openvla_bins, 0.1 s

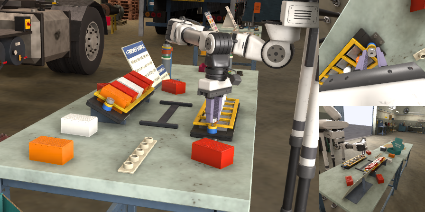R 163 34 1324, -4 97 25, -68 15 -71, 25. Base. Camera 427, 4 -97 -25

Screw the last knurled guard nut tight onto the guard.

128 130 128 128 128 128 45 128 128 128
